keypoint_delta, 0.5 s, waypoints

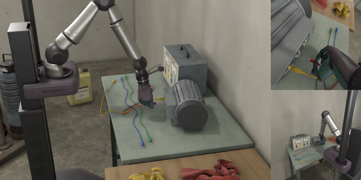R 68 949 1636, 21 90 37, 2 38 -93, 0, tips 18 35 106, 19 55 108, 7 45 62, -10 43 55, -22 42 50. Base. Camera 1010, -1 46 89, 100 2 0

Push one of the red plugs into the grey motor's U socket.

R528499502500499504500502496t501512493i503487491m500500500r500500499l500500500 B499500500
